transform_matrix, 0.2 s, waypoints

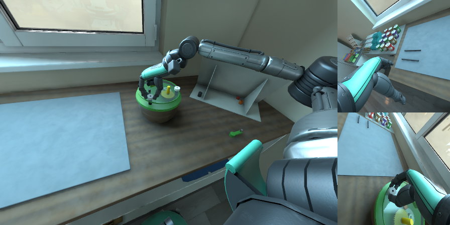R 501 -235 157, 1 3 -100, 75 66 3, 17, tips 14 30 124, 24 62 125, 6 62 124, -10 42 56, -22 42 51. L 389 428 213, 0 0 -100, -86 -51 0, 96, tips 15 12 123, 21 -106 124, 4 -106 125, -13 -107 122, -28 -104 102. Base. Head -35 35. Camera 159 -51 452, 55 -47 -70, -56 -82 11
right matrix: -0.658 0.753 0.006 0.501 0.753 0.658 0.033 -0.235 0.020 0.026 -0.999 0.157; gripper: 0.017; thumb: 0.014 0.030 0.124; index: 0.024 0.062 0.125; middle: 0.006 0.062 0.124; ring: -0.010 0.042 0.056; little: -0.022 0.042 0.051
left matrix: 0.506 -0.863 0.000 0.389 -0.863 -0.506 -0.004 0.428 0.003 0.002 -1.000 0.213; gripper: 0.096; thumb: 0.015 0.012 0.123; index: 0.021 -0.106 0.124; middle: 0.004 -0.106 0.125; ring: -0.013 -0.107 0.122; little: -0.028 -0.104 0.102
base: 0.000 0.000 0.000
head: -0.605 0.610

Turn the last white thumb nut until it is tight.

right matrix: -0.303 0.953 0.025 0.503 0.953 0.303 0.021 -0.234 0.013 0.030 -0.999 0.156; gripper: 0.002; thumb: 0.017 0.049 0.118; index: 0.022 0.052 0.122; middle: 0.006 0.056 0.122; ring: -0.011 0.042 0.056; little: -0.021 0.041 0.052
left matrix: 0.505 -0.863 0.000 0.389 -0.863 -0.505 -0.004 0.428 0.003 0.002 -1.000 0.212
